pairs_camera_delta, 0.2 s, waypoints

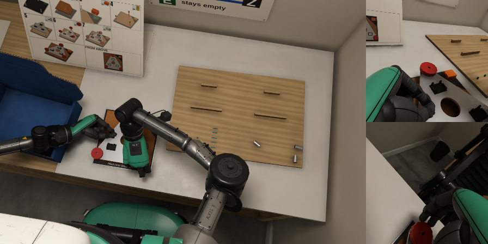R -123 126 1108, 1 30 95, 11 95 -30, 34, tips 15 21 125, 24 70 126, 6 71 126, -10 40 66, -21 39 60. L -238 46 1145, 74 45 49, -36 89 -28, 0, tips 16 -48 122, 17 -55 126, 6 -45 63, -10 -43 56, -22 -42 51. Base. Camera 1146, 0 -31 -95

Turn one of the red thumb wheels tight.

R: position x=+1 y=+0 z=+1 rotation rx=+0.2 ry=-0.2 rz=-0.1 grip=-4 thumb thumb_x=+0 thumb_y=-1 thumb_z=+0 index index_x=+0 index_y=-6 index_z=+0 middle middle_x=+0 middle_y=-6 middle_z=+0 ring ring_x=+0 ring_y=+0 ring_z=+0 little little_x=+0 little_y=+0 little_z=+0 | L: position x=-1 y=+4 z=+11 rotation rx=-0.4 ry=-1.1 rz=+0.1 thumb thumb_x=+5 thumb_y=-35 thumb_z=-23 index index_x=+9 index_y=+46 index_z=-30 middle middle_x=+0 middle_y=+0 middle_z=+0 ring ring_x=+0 ring_y=+0 ring_z=+0 little little_x=+0 little_y=+0 little_z=+0 | base forward=+0 left=+0 turn_left=+0.0
